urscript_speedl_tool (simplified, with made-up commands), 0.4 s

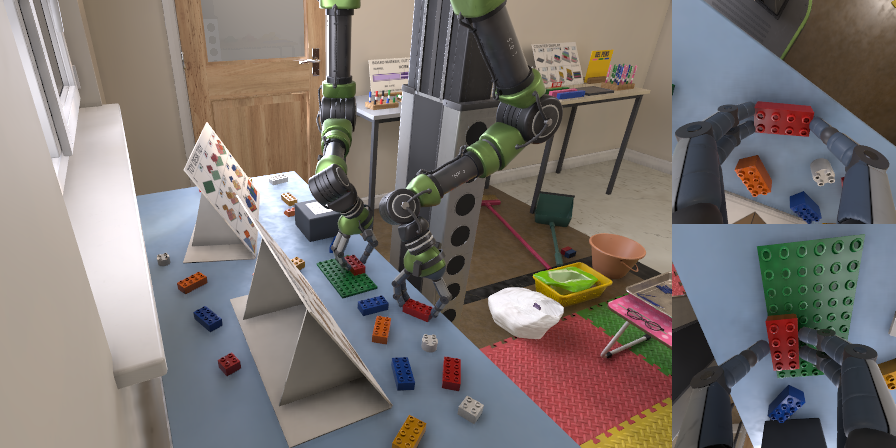R 53 628 976, 0 100 -1, -91 0 -42, 31, tips 0 -24 144, 12 24 146, -12 24 146. L 193 635 805, 0 100 1, 81 0 -58, 58, tips 0 37 145, 12 -38 146, -12 -38 146. Base. Camera 660, 0 47 88, 100 -1 0

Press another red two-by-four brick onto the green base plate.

right: speedl(in_tool([-0.012, 0.026, -0.162, -0.02, 0.05, 0.36]), a=5)
right: rq_move(111)
right: set_thumb([0.000, -0.052, 0.006])
right: set_index([0.000, 0.054, 0.003])
right: set_middle([0.000, 0.052, 0.003])
left: speedl(in_tool([-0.006, -0.011, -0.049, 0.00, 0.00, 0.13]), a=5)
left: rq_move(168)
left: set_thumb([0.000, 0.000, 0.000])
left: set_index([0.000, 0.000, 0.000])
left: set_middle([0.000, 0.000, 0.000])
set_base([0.000, 0.000, 0.000])
